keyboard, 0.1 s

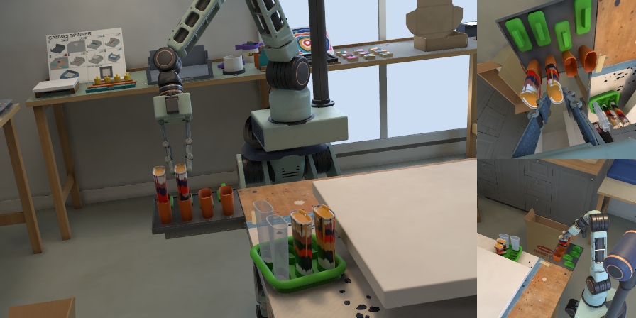R -198 487 1384, 5 86 -50, 99 0 11, 30. Base. Camera 632, -3 33 94, 100 10 0

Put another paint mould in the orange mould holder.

> z15
